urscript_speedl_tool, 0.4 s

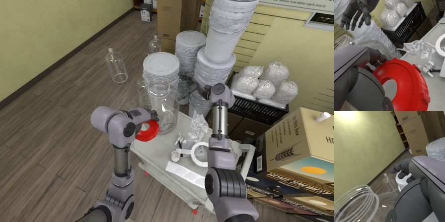R 61 499 483, -89 43 11, 7 -11 99, 96, tips 15 -24 117, 27 117 118, 5 118 118, -17 118 115, -42 113 95. L -97 559 286, 2 100 3, -71 3 -71, 96, tips 15 25 117, 27 -112 120, 5 -116 120, -16 -110 120, -41 -106 100. Base. Head 18 56. Camera 1717, 0 83 56, 100 0 0

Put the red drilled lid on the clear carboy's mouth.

speedl(in_tool([0.000, 0.000, 0.000, 0.00, 0.00, 0.00]), a=5) # right
rq_move(0) # right
set_thumb([0.000, 0.000, 0.000]) # right
set_index([0.000, 0.000, 0.000]) # right
set_middle([0.000, 0.000, 0.000]) # right
set_ring([0.000, 0.000, 0.000]) # right
set_little([0.000, 0.000, 0.000]) # right
speedl(in_tool([-0.069, -0.029, -0.061, -0.03, 0.02, -0.72]), a=5) # left
rq_move(0) # left
set_thumb([0.000, 0.000, 0.000]) # left
set_index([0.000, 0.000, 0.000]) # left
set_middle([0.000, 0.000, 0.000]) # left
set_ring([0.000, 0.000, 0.000]) # left
set_little([0.000, 0.000, 0.000]) # left
set_base([0.000, 0.000, 0.000])
set_head([0.00, 0.00])
